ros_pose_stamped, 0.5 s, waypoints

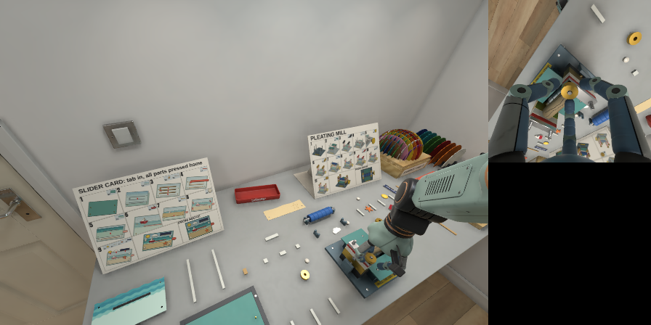R 286 -191 127, 1 0 -100, 87 49 1, 36, tips 0 -26 147, 23 13 146, -23 13 147. Base. Camera 61 202 668, 79 -8 -60, -10 -100 0
pose: {position: {x: 0.2860, y: -0.1913, z: 0.1268}, orientation: {x: 0.503, y: 0.864, z: 0.001, w: 0.006}}
gripper: {position: 0.0364}
thumb: {thumb_x: 0.0000, thumb_y: -0.0262, thumb_z: 0.1467}
index: {index_x: 0.0226, index_y: 0.0133, index_z: 0.1465}
middle: {middle_x: -0.0228, middle_y: 0.0131, middle_z: 0.1468}
base: {forward: 0.0000, left: 0.0000, turn_left: 0.000}

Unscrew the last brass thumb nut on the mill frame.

pose: {position: {x: 0.2866, y: -0.1915, z: 0.1268}, orientation: {x: 0.880, y: 0.475, z: 0.003, w: 0.004}}
gripper: {position: 0.0372}
thumb: {thumb_x: 0.0000, thumb_y: -0.0259, thumb_z: 0.1468}
index: {index_x: 0.0227, index_y: 0.0133, index_z: 0.1464}
middle: {middle_x: -0.0233, middle_y: 0.0135, middle_z: 0.1469}
base: {forward: -0.0001, left: 0.0001, turn_left: 0.000}
